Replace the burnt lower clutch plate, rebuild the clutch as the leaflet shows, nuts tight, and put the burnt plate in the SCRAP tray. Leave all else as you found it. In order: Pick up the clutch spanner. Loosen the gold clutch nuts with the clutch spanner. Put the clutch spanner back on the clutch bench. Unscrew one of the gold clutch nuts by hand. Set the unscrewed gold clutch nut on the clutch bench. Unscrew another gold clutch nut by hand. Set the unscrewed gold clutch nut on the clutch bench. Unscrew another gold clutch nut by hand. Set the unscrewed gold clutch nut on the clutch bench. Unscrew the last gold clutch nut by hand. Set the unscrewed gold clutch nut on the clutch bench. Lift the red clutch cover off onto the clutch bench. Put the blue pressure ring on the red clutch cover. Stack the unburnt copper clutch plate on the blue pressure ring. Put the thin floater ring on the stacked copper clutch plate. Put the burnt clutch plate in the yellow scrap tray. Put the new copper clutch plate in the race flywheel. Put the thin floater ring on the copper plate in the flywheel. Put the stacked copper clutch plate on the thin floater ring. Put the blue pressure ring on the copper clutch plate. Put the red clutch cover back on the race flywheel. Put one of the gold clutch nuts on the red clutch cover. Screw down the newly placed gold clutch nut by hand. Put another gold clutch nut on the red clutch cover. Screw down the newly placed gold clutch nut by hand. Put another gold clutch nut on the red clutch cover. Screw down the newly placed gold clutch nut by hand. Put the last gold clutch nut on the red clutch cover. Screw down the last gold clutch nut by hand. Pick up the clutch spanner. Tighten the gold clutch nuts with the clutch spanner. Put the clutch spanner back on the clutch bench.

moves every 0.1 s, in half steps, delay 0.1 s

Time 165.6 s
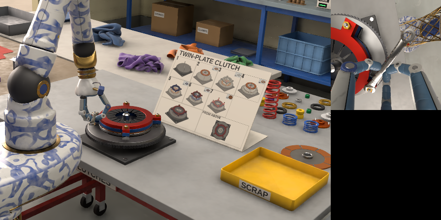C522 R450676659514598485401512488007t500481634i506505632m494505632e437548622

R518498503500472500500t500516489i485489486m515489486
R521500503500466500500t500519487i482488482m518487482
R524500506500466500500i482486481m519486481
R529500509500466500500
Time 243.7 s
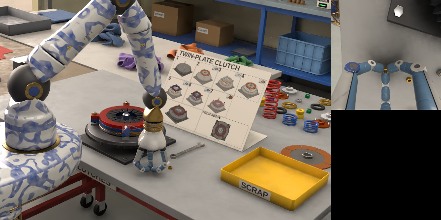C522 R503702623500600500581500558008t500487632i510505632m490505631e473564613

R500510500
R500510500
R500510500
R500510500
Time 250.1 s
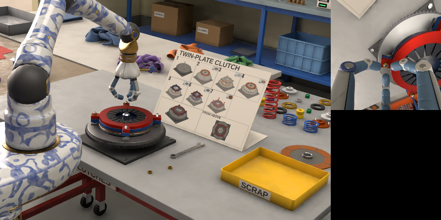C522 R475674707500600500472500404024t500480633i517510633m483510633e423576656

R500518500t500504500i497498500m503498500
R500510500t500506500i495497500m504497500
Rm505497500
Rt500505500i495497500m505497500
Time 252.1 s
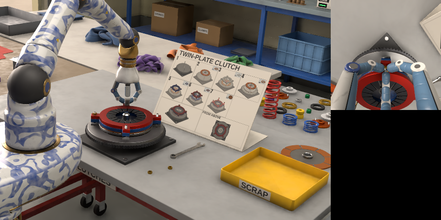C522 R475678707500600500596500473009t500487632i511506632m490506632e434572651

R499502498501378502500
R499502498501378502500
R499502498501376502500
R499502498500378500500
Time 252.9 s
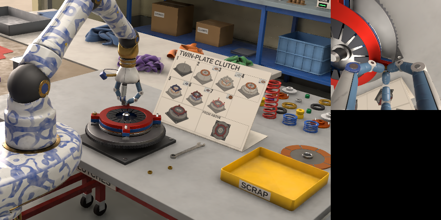C522 R475678707500600500505500600008t500488632i511506632m490507632e446570645

R499502498500378500500
R499502498500378500500
R499502498500378500500
R499502498500378503500
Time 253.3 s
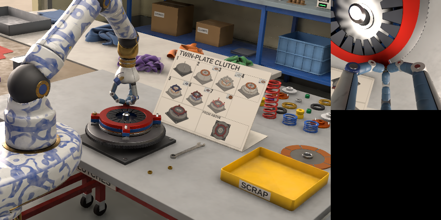C522 R475678707500600500425500566008t500488632i511506632m489506632e453570642

R499502498500376503500
R500502500501376502500
R500502500503378500500
R500502500503378500500
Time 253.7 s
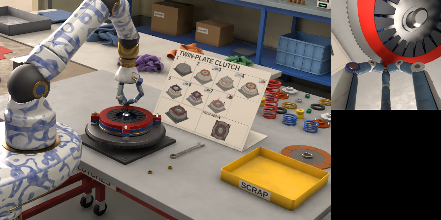C522 R475678707500600500402500483008t500487632i511505632m490506632e460572639

R500502500500376500500t500504498i494498496m504496497
R500502500500376500500t500501499i498499499m501499499
R500502500501384502500t500499500i501500500m499500500
R500502500501428502500t500498500i501500500m499501500
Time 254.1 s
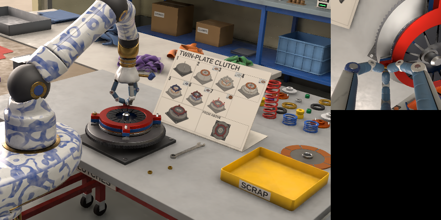C522 R475678707500600500452500412009t500487632i511506632m489506632e467575636

R500502500500472500500t500498500i502501500m498501500
Rt500497500i503501500m498502500
Rt500494500i506503500m495503500
Rt500495500i506503500m495503500
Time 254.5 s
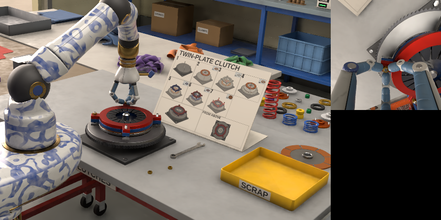C522 R475678707500600500473500404015t500484632i513507632m487508632e469577635

Ri504503500
hold
hold
R500500500500550500500
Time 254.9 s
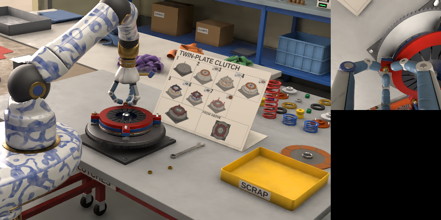C522 R475678707500600500472500404025t500480632i518510632m483510632e469577635

R502500499500600500500
R502500499500622500500
R500500500499624498500
R500500500497624500500
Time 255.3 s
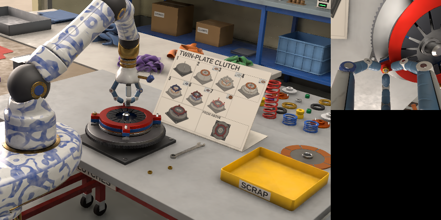C522 R475678706500600501418500443025t500480632i518510632m482510632e465574637

R500498500497624500500
R502498499499622498500
R499500498499622498500
R500500500500622500500
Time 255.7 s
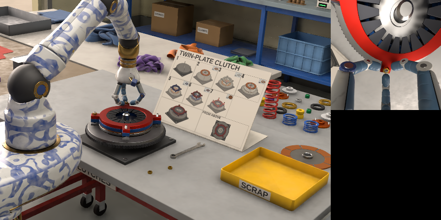C522 R475678706500600500404500529025t500480632i518510632m482510632e459572640

R500500500500622500500
R500500500497624500500
R500500500497624500500
R500500500499622498500
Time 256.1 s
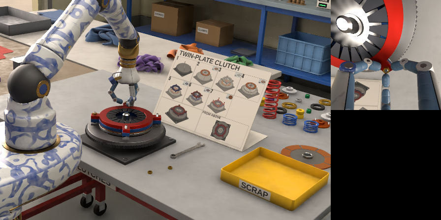C522 R475678707500600500463500593025t500480632i518510632m482510632e452570643

R499498498500622500500
R500498500500622500500
R500500500499622498500e462502517
R500500500499624498500
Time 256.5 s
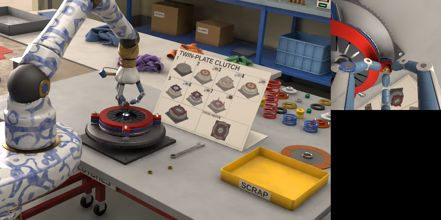C522 R475678707500600500549500587025t500480632i518510632m482510632e446570646

R500500500499624498500
R502500499500622500500
R502500499500622500500
R500500500499624498500
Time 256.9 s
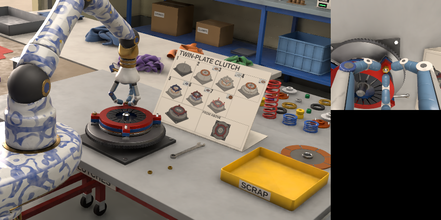C522 R475678707500600500599500516025t500480632i518510632m482510632e438571649

R500500500497622500500
R500498500500622500500
R502498499499624498500t500503500i498499500m502499500
R500500500499622498500t500505500i496498500m504498500
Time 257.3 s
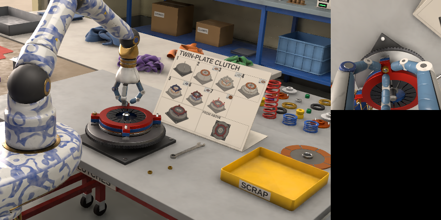C522 R475678707500600500574501432025t500480632i518510632m483510632e432573652

R500500500499622498500t500505500
R499500498499624498500t500504500i496498500m504498500
R500500500500614500500t500504500i496498500m504498500
R500500500500572500500t500498500i496498500m504497500
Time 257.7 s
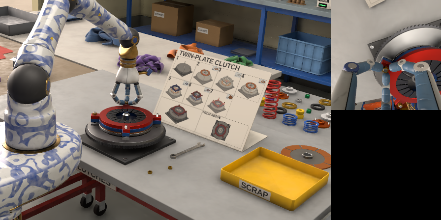C522 R475678707500600500493500400015t500485632i514508632m487508632e426576655

R502500499500528500500i496498500m504497500
Ri496497500m499500500
Rt500501500i499499500m501499499
Rt500504498i497498497m504498496
Rt500506497i495497495m508496495
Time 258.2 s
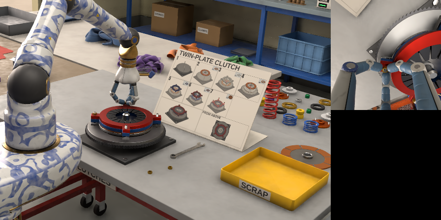C522 R475678707500600501472500404013t500483632i510506633m488507633e424577656

Rt500505497i494496495m508496495
R500500500500480500500i495497496e498504501
R500500500500436500500
R500500500500396500500
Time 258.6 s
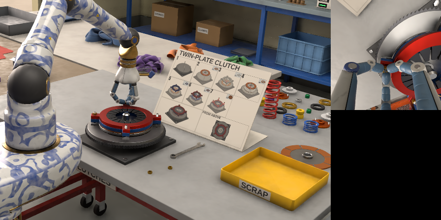C522 R475678707500600500477500403009t500486631i510506632m489507632e423577656

R500500500500378500500t500503499
R500500500501376502500i494498496m506496496
R500500500501378502500
R500500500501378502500
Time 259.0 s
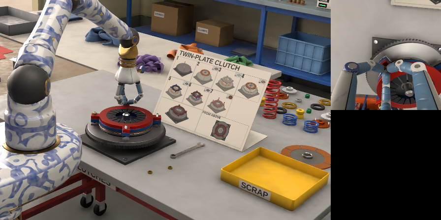C522 R475678707500600500555500416009t500486631i510505632m490506632e429574654

R500502500501376502500
R499502498501376502500
R499502498501376502500
R499502498500378500500
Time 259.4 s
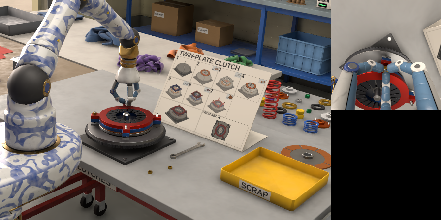C522 R475678707500600500600500491009t500487631i511506631m490506632e436572651

R499502498500378500500
R499502498501378502500
R500502497501378502500
R500502497501378502500
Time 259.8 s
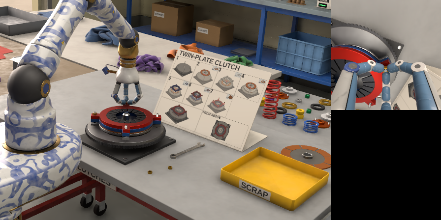C522 R475678707500600500569500572009t500487631i510506631m490507632e442570647

R500502497500376500500
R500502497500376500500
R500502497500376500500
R500502497501378502500
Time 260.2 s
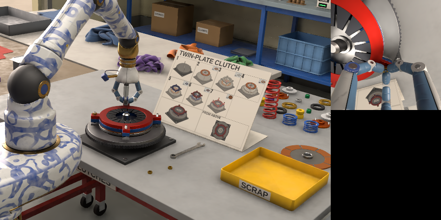C522 R475678707500600500486500599009t500487631i511506631m490507632e449570644

R500502497501378502500
R500504497500378500500
R500504497500378500500e526508490
R502504499500378500500
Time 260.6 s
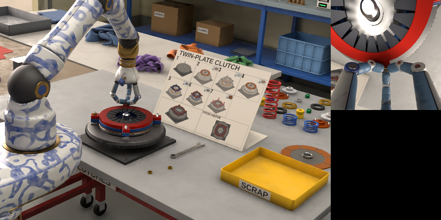C522 R475678707500600501414500552009t500487631i510506631m490507632e456571641

R502504499500376500500
R502502499501376502500
R502504499501376502500
R502504499500376500500t500502499i496499498m503497498
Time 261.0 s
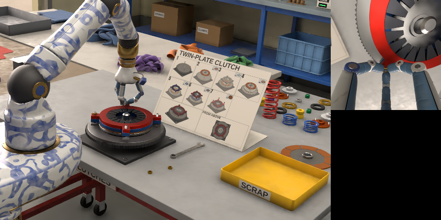C522 R475678707500600500406500465009t500487631i510506631m490507632e462573638

R502504499500378500500t500501500i499500500m501499500
R502504499501396502500t500499500i501500500m500501500
R502502499501442502500t500498500i502500500m499501500
R500504500500500500500t500497500i502501500m499501499
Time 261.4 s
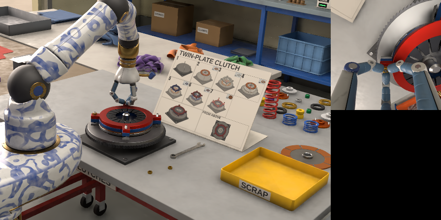C522 R475678707500600500464500407010t500487631i511507632m489507632e468576635

R500504500499562498500t500497500i503501500m498501499
R500502500498604501500t500495500i505503500m495503500
R499498498498622501500t500496501i505503501m494503501
R500498500499624498500m496502501
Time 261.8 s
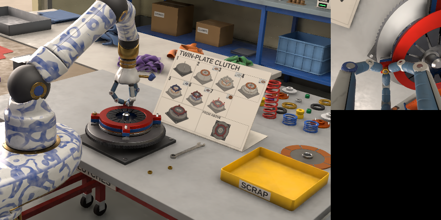C522 R475679706500600500436500423017t500482631i514508632m486509632e466575636

R500500500499624498500
R500500500500622500500
R499500498498624501500
R500498500497624500500
